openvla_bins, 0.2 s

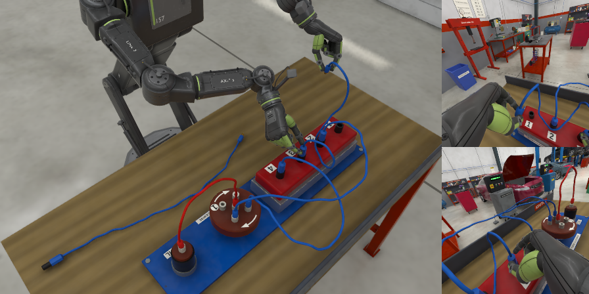R 228 -5 1124, 70 63 33, -33 70 -63, 7, tips 16 35 122, 15 70 125, 6 45 62, -11 43 55, -22 42 50. L 309 -234 1141, 6 94 34, -99 2 10, 3, tips 16 -34 124, 16 -59 125, 6 -45 63, -10 -43 55, -22 -42 50. Base. Camera 1004, 0 -66 -76

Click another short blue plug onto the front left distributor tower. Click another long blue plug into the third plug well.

115 110 117 124 106 130 54 128 120 129 128 128 128 128 127 132 128 127 131 128 126 132 128 131 127 127 126 127 0 128 128 128 128 128 128 128 128 128 128 128 128 128 128 128 128 128 128
